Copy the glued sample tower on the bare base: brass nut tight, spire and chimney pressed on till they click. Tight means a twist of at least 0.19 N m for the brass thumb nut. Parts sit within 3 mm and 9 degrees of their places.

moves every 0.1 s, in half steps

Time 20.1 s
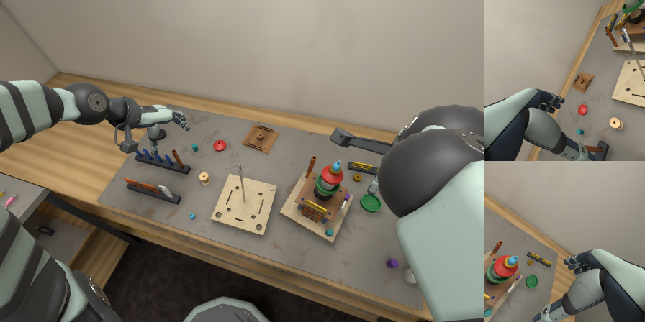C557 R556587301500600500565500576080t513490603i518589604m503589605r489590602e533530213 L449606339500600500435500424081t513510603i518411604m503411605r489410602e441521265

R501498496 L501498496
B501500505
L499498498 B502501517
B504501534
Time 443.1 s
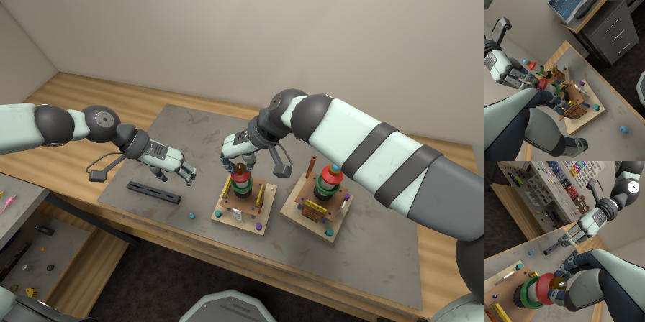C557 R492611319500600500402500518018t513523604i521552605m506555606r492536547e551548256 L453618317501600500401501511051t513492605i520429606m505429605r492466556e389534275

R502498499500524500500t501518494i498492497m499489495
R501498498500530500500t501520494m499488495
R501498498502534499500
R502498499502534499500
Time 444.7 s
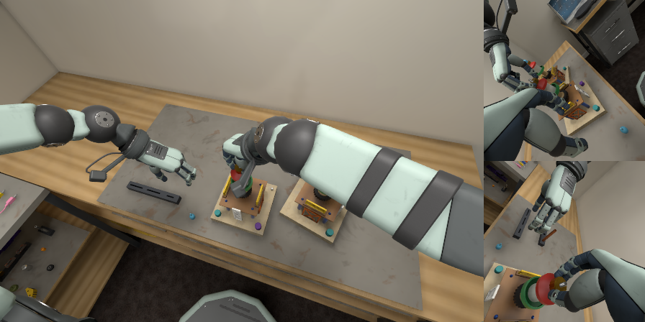C557 R491611319500600500436500577018t512523604i520552605m506555606r492536547e553544250 L453618317501600500401501511051t513492605i520429606m505429605r492466556e389534275

R503496497500536500500e488492501
R503498497500536500500e484490501
R503498497502536499500t505520494m499487495e478488502
R503500497499532498500
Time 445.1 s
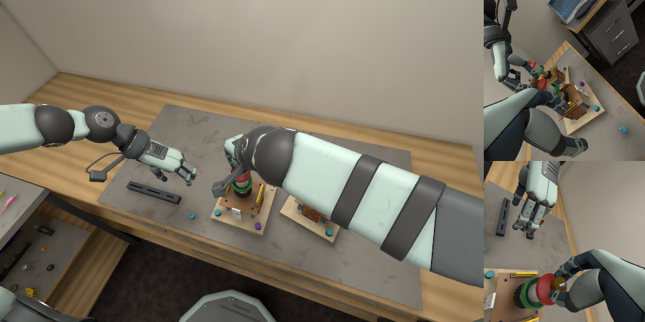C557 R491611319500600501457499590018t510523604i520551605m506556606r492536547e550542250 L453618317501600500401501511051t513492605i520429606m505429605r492466556e389534275

R503498497499526498500
R503498497500516500500t507519494m499486494
hold
hold
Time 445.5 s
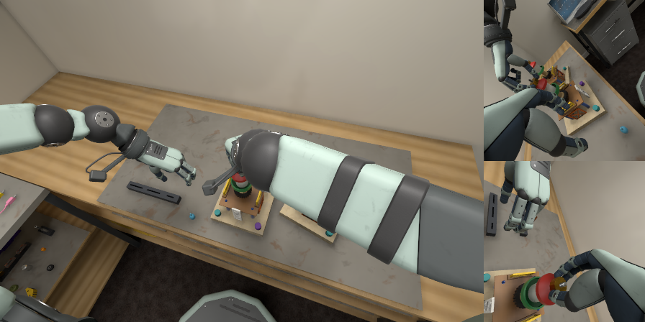C557 R491611319500600501466499594018t510523604i520551605m505555606r492536547e548540250 L453618317501600500401501511051t513492605i520429606m505429605r492466556e389534275

L506506500499492498500
L509514504496482495500
R503500497 L510520507496474493500
Rt508520493 L513524511495470491500
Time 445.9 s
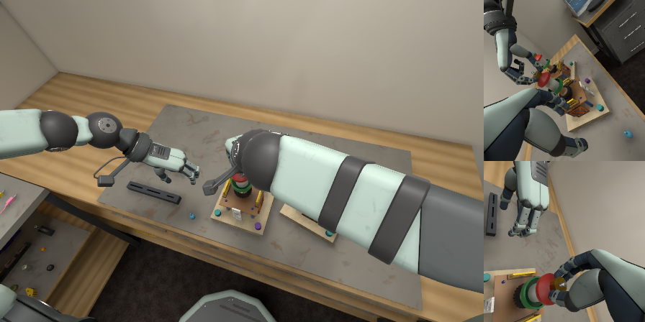C557 R491611319500600501466499594018t511523604i520551605m505555606r492536547e548540250 L454622319505600498400505497051t513492605i520429606m505429605r492466556e388536276

L516524512493466491500
L518524512493466490500
L515524510493466490500
L516524512495466491500
